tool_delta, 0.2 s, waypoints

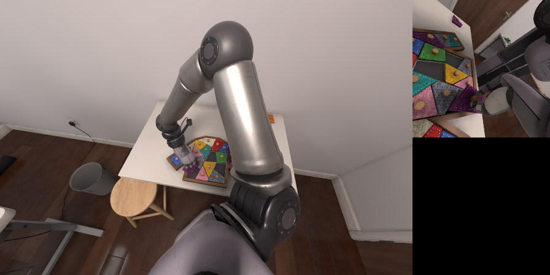R -64 528 233, 0 100 0, 60 0 -80, 4, tips 13 27 104, 13 49 106, 6 37 56, -8 35 50. Base. Head -40 55. Camera 602, 0 82 57, 100 0 0

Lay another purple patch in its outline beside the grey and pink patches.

R498510524500500478496t500507498i501493498m500500500r500500500 B500500500 E501500
